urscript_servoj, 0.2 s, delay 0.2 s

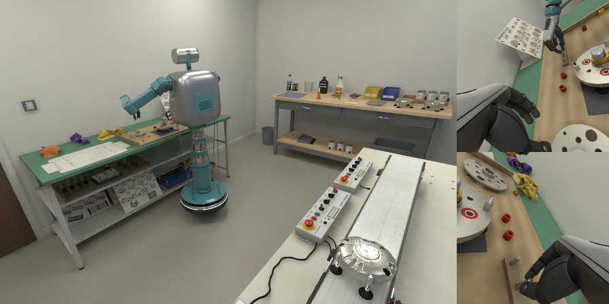R joints 43 6 -47 67 39 -57 -12, 529 7 66, 0 0 -100, 64 76 0, 0, tips 15 36 124, 16 57 125, 6 44 70. L joints 28 56 -22 92 79 -66 -34, 478 356 166, 0 0 -100, -71 71 0, 40, tips 15 -19 124, 24 -74 125, 6 -74 125. Torso joints 411. Base. Camera -1754 1025 739, 72 -56 -41, -63 -78 -4
servoj([0.7540, 0.0980, -0.8290, 1.1746, 0.6772, -0.9918, -0.2101]) # right
rq_move(255) # right
set_thumb([0.015, 0.036, 0.124]) # right
set_index([0.016, 0.057, 0.125]) # right
set_middle([0.006, 0.044, 0.070]) # right
servoj([0.4930, 0.9766, -0.3876, 1.6113, 1.3809, -1.1487, -0.5887]) # left
rq_move(149) # left
set_thumb([0.015, -0.019, 0.124]) # left
set_index([0.024, -0.074, 0.125]) # left
set_middle([0.006, -0.074, 0.125]) # left
set_torso([0.411])
set_base([0.000, 0.000, 0.0000])

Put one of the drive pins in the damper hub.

servoj([0.7447, 0.0717, -0.8539, 1.3886, 0.5753, -1.1587, -0.0306]) # right
set_thumb([0.016, 0.041, 0.123]) # right
set_index([0.017, 0.052, 0.124]) # right
set_middle([0.006, 0.044, 0.068]) # right
set_middle([0.006, -0.075, 0.125]) # left
set_base([0.000, 0.000, 0.0002])
